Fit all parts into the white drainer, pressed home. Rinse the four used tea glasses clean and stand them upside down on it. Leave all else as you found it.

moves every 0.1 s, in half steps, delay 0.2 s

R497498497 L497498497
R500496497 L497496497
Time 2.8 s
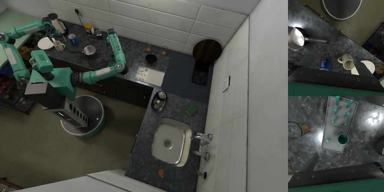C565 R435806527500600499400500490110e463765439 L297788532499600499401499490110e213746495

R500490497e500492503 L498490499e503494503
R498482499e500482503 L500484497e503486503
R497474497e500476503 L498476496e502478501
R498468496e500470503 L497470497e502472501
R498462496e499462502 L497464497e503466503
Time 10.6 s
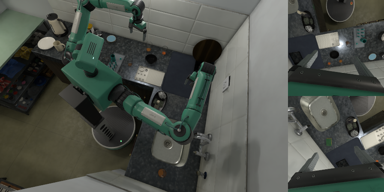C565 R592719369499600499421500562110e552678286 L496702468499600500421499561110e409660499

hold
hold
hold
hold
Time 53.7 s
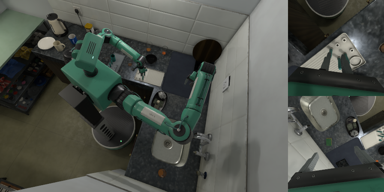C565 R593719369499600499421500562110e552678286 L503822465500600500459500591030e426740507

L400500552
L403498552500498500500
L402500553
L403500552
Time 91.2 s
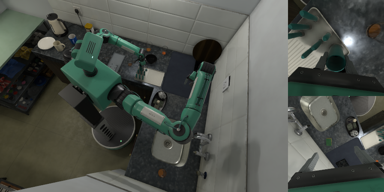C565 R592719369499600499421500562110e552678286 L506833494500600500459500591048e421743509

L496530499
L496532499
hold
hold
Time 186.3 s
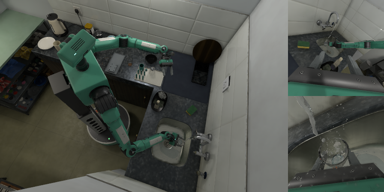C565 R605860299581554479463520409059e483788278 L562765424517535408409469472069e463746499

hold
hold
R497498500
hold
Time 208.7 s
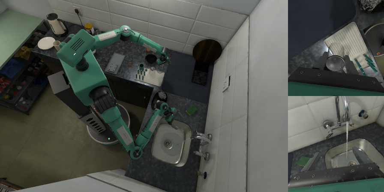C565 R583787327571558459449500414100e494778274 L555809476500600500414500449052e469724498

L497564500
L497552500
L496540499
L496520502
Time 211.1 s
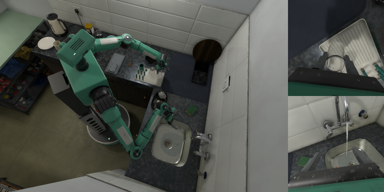C565 R583787326571557459449500414100e494778274 L555830476501600500414501449052e470738491

hold
hold
hold
hold
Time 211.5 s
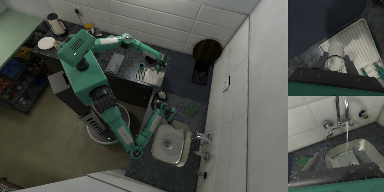C565 R583787327571558459449500414100e494778274 L555830476500600500414500449052e470738491

hold
hold
L494498500500500500516
hold
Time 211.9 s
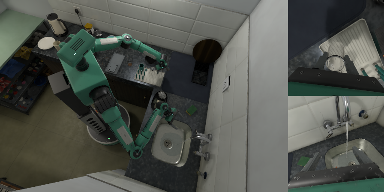C565 R583787327571558459449500414100e494778274 L555830476500600500414500449052e470738491

hold
hold
L497490500
L497468500
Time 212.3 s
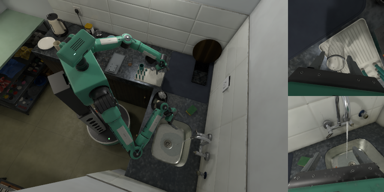C565 R583787327571557459449500414100e494778274 L555830476500600500414500449068e470738491

L497442500
L496416499497500500500
L497402492493500499500
L500402469480502496500
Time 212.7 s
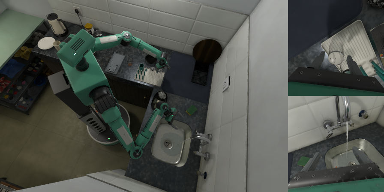C565 R583787327571558459449500414100e494778274 L555821475500600500414500449068e470734494

L503410444464502493500
L507420427451500490500
L509426416444500489500
L509428413441502489500
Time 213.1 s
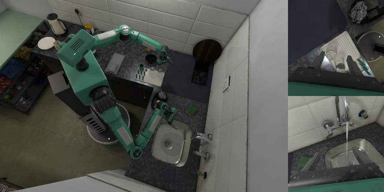C565 R583787327571557459449500414100e494778274 L556801467504598481413494450068e467725501

L510426411441502489500
L509426413438500489500
L509424413439500488500
L507424414441500489500
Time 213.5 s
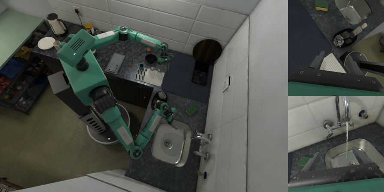C565 R583787327571558459449500414100e494778274 L559785447512580441412480457068e463730504

L506426419444502489500
L506438434451502490500
L503452453462500492500
L500474476481500497500
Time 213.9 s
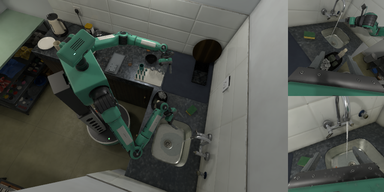C565 R583787327571558459449500414100e494778274 L562769429516547413410472468068e462741502

L497492492493500499500
hold
hold
hold
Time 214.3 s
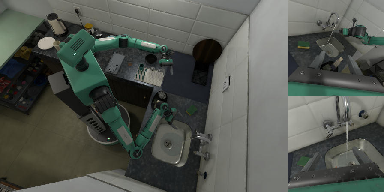C565 R583787327571558459449500414100e494778274 L562764424517535408409470472068e462747499

hold
hold
hold
hold
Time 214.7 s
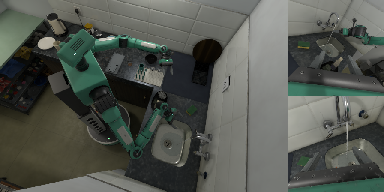C565 R583787327571558459449500414100e494778274 L562764425517534408409470472068e462747499

hold
hold
B499502502
B497507509
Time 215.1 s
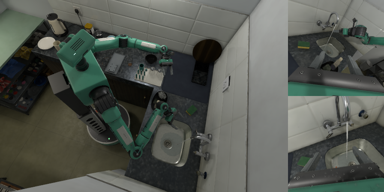C565 R583787327571558459449500414100e494778274 L562764425517535408409470472068e462747499

L493498502 B494514520
B490523532
B485531542
B482537551
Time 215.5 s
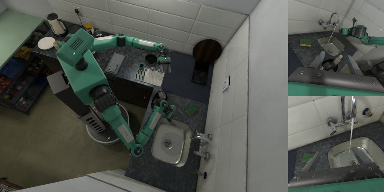C565 R582787336572558462453500412100e495778279 L557765433521535409410469468068e456747503

B479542559
B477547565
B475550571
B473553575
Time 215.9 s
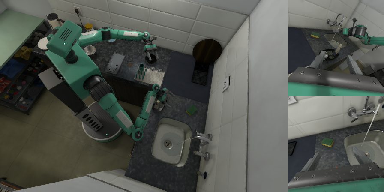C565 R570787378578557474469500405100e494778304 L529765470536534413417470453068e421747520

B472554577
B472555578
B472554576
B474550571
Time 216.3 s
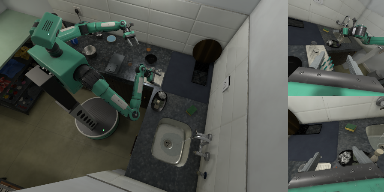C565 R544787430581558493491500400100e487778340 L483765510555535424430470435068e368747534

B476548568
B479543562
B482537553
B485532545
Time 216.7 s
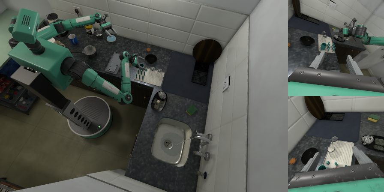C565 R508786472581557510513500401100e472778373 L432764537570534438445470422068e313747535

B489524533
B492516523
B496508511
hold
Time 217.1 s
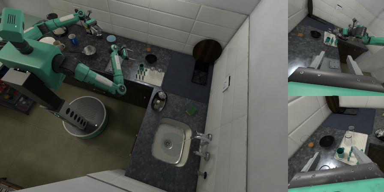C565 R484786493579557520525500403100e460778392 L400764547577534447455470416068e280747530

hold
hold
hold
hold
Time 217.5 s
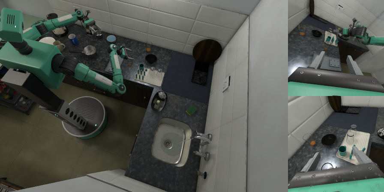C565 R483787494579558521526500403100e458778394 L399765548578535448457470415068e275747529

hold
L498498499
hold
hold
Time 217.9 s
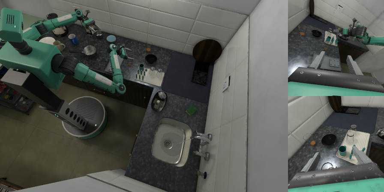C565 R482787494579557521526500403100e458778394 L398765548578534448456470415068e275747529

R494500498500500500486
R477510499500496500500
R458526503500492500500
R439542503500488500500
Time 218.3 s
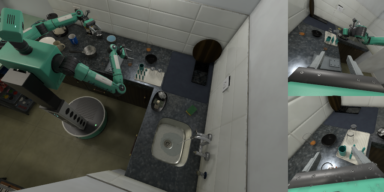C565 R482787494579558522526500404087e457778394 L399765548578535448456470415068e275747529

R425554504501484498500
R420560505501484498500
R424564506500484500500
R440570509500486500500e468532494
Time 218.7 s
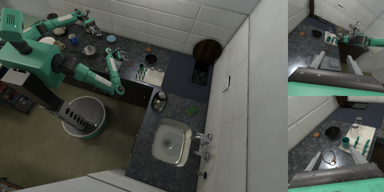C565 R468798495576557530536500407086e454782392 L398765548578535448456470415068e275747529

R455578509500488500500
R482568508
R505552507
R509528502
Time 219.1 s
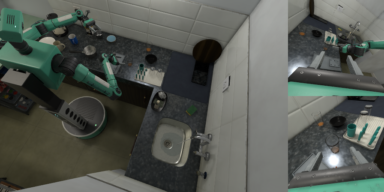C565 R457812497574557536544500410086e448788390 L398765548578535448456470415068e275747529

hold
hold
hold
R515508516500500500495
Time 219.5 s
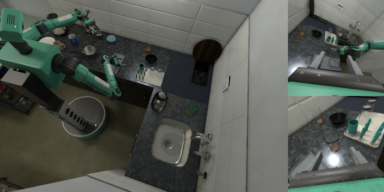C565 R458820498573557537545500411086e446789389 L399765548578535448456470415068e275747529

R532520533
R543528539
R544532535
R543530529
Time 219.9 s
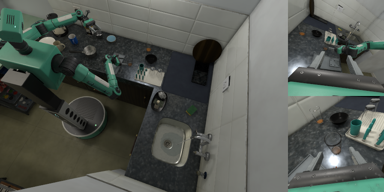C565 R463823503573557537545500411081e446790392 L398765548578535448456470415068e275747529

R538528520
R534526516
R528522513
R515510507
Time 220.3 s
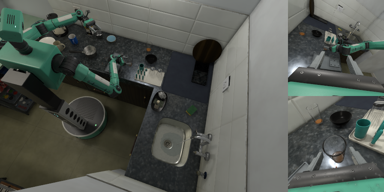C565 R473830509573557537545500411081e447790397 L398765548578535448456470415068e275747529

hold
R498496499
R498496499500500500460
R498496499500500500460
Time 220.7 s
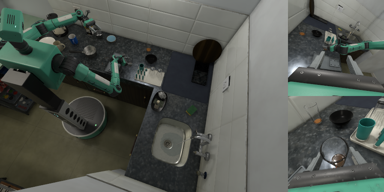C565 R476833511573557537545500411081e447790399 L398765548578535448456470415068e275747529

R497498497500500500460
R497498497500500500460
R497498497498500499490
R497498497498500499490
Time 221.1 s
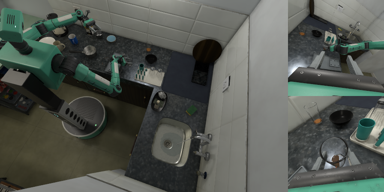C565 R476833511573557537545500411059e447790399 L398765548578535448456470415068e275747529

R497494497500500500490
R497470497
R497438497
R490412494e516484500
